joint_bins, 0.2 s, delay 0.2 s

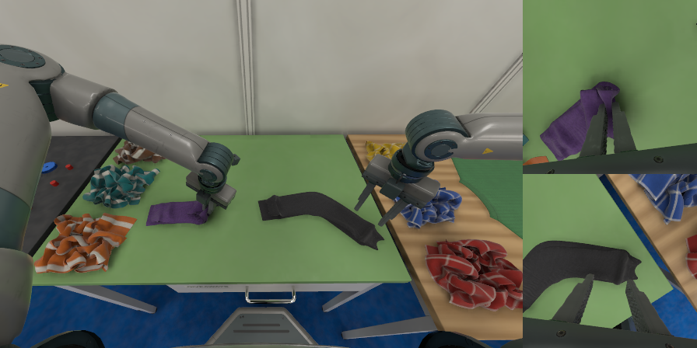R joints 111 63 -115 139 -88 79 -61, 406 -299 907, 0 0 -100, -70 -72 0, 56. L joints 102 26 -122 128 77 -80 77, 473 173 823, 14 27 -95, -42 -86 -30, 9. Torso joints 649. Base. Head 0 48. Camera 133 -1 1372, 67 0 -75, 0 -100 0

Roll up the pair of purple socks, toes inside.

128 128 128 128 128 128 128 112 129 142 133 127 136 138 115 9 128 128 128 128 128 128
